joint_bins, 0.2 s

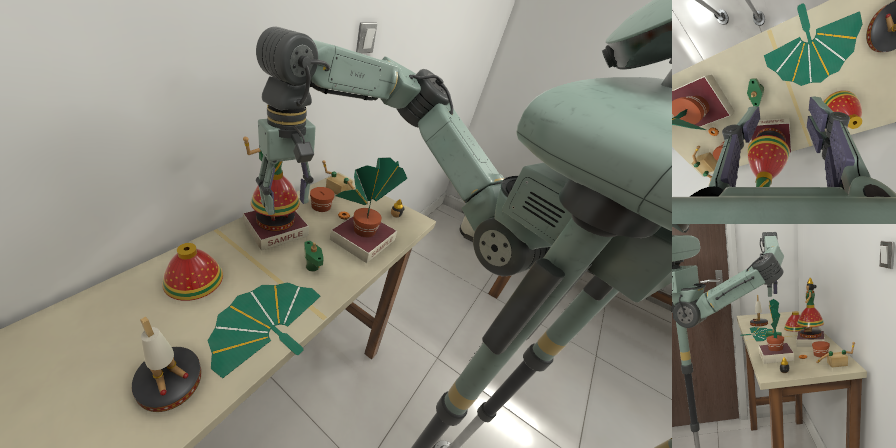R joints 1 116 -71 100 -60 103 -75, 473 368 1036, -1 -1 -100, -3 100 -1, 62. Torso joints 602. Base. Camera -19 547 1377, 68 -41 -60, -44 -89 11

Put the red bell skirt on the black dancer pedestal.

97 126 108 87 115 131 109 124 128 128 128 128
